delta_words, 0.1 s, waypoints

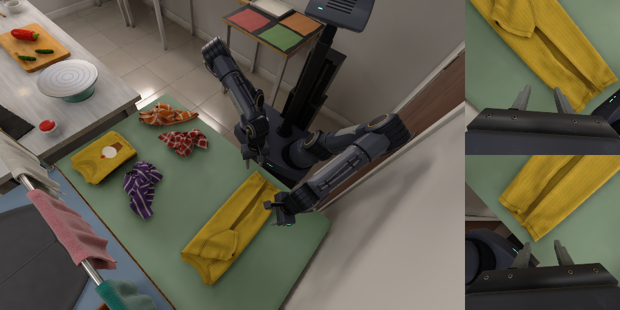R 156 850 465, 9 98 -17, -98 5 -20, 47. L 218 844 240, -20 98 1, -2 -1 100, 48. Base. Camera 1747, 6 86 51, 100 -7 0

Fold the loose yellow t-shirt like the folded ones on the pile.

R right 4 down 7 away 1 tipnear 4 ccw 16 L right 34 down 7 away 52 tipaway 1 cw 19 tipleft 2 B500500500
